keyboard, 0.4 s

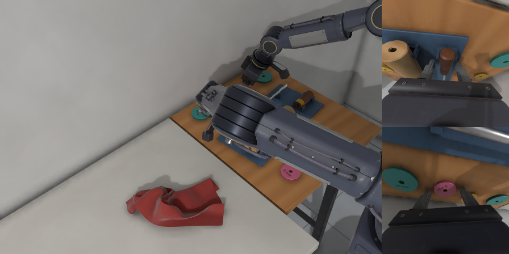R 124 853 1034, -36 91 19, -46 0 -89, 74. L 89 842 829, 36 86 36, -72 1 69, 52. Base. Camera 869, -5 71 70, 100 7 0

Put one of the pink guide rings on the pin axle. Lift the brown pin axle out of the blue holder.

R> x29 L> x52
